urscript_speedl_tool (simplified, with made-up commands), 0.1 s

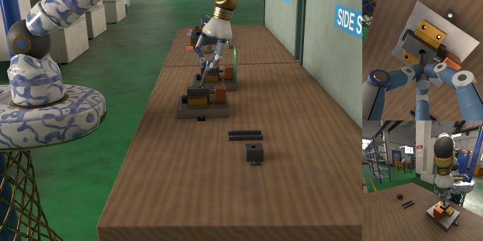R 70 301 1297, -30 95 0, 95 30 -4, 6, tips 0 -10 146, 9 6 146, -11 6 146. Base. Camera 449, -2 35 94, 100 5 0

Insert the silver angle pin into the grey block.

speedl(in_tool([0.000, -0.004, 0.023, 0.01, -0.06, -0.03]), a=5)
rq_move(255)
set_thumb([0.000, 0.000, 0.000])
set_index([0.000, 0.000, 0.000])
set_middle([0.000, 0.000, 0.000])
set_base([0.000, 0.000, 0.00])
